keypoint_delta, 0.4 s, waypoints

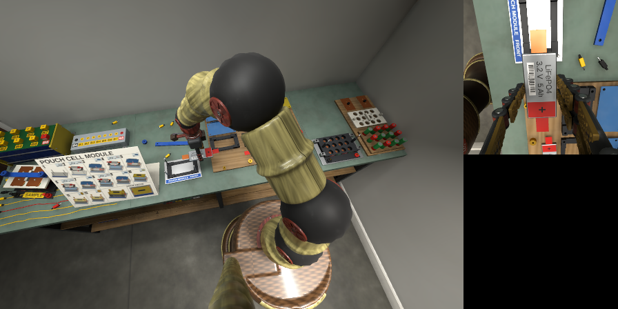R -155 785 404, 1 100 0, -21 0 98, 54. Camera 942, 0 89 45, 100 0 0

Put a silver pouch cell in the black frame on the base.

R389512478497501504498501495
